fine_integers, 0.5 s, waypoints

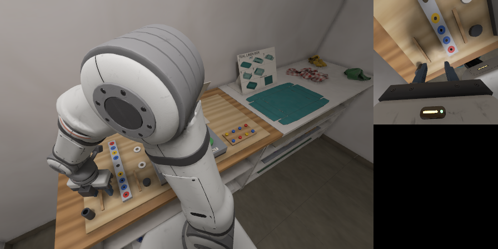R 339 268 109, 1 0 -100, -42 -91 -1, 44. Base. Camera -4 110 660, 64 -35 -69, -48 -88 0
33860,26778,10919,-30620,6798,-112,4390,0,0,0

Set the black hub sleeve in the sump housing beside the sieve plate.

32350,34382,9330,-30999,4697,-92,4390,-2,0,0
